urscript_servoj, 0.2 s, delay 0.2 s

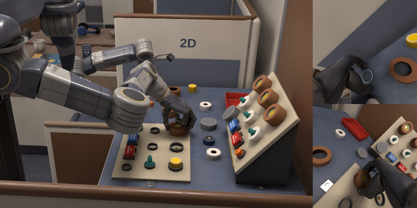R joints -6 69 -92 77 33 -75 81, 482 137 38, 0 0 -100, 98 18 0, 50, tips 14 14 124, 25 79 125, 6 79 125, -10 41 61, -21 40 55. L joints 92 36 -80 101 -1 -100 78, 358 501 18, 0 -1 -100, 0 -100 1, 57, tips 15 -11 125, 23 -82 125, 6 -83 125, -10 -40 66, -21 -39 59. Torso joints 620. Base. Camera 490 -989 699, -6 89 -46, 100 7 0
servoj([-0.1080, 1.2091, -1.6118, 1.3418, 0.5809, -1.3052, 1.4211]) # right
rq_move(123) # right
set_thumb([0.014, 0.014, 0.124]) # right
set_index([0.025, 0.079, 0.125]) # right
set_middle([0.006, 0.079, 0.125]) # right
set_ring([-0.010, 0.041, 0.061]) # right
set_little([-0.021, 0.040, 0.055]) # right
servoj([1.6013, 0.6247, -1.3923, 1.7626, -0.0128, -1.7409, 1.3662]) # left
rq_move(104) # left
set_thumb([0.015, -0.011, 0.125]) # left
set_index([0.023, -0.082, 0.125]) # left
set_middle([0.006, -0.083, 0.125]) # left
set_ring([-0.010, -0.040, 0.066]) # left
set_little([-0.021, -0.039, 0.059]) # left
set_torso([0.620])
set_base([0.000, 0.000, 0.0000])

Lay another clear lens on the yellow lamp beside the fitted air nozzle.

servoj([-0.3718, 1.1976, -1.4674, 1.0550, 0.5810, -1.6713, 1.8822]) # right
rq_move(163) # right
set_thumb([0.018, 0.035, 0.120]) # right
set_index([0.022, 0.066, 0.123]) # right
set_middle([0.006, 0.070, 0.123]) # right
set_ring([-0.010, 0.042, 0.057]) # right
set_little([-0.021, 0.041, 0.052]) # right
servoj([1.6049, 0.6266, -1.4005, 1.7609, -0.0118, -1.7371, 1.3716]) # left
rq_move(102) # left
set_thumb([0.015, -0.010, 0.125]) # left
set_little([-0.021, -0.039, 0.060]) # left
set_base([0.000, 0.000, 0.0002])
